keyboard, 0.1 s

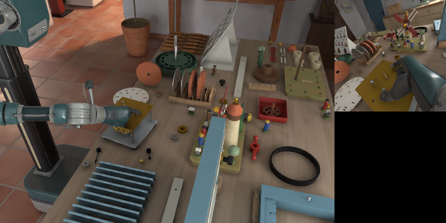R -174 703 897, 13 61 78, 99 -1 -16, 58, tips 13 -1 125, 13 98 126, 6 45 62, -10 43 56, -21 42 51. Base. Camera 1622, -1 62 79, 100 2 0

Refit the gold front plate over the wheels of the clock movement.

> f3 x15
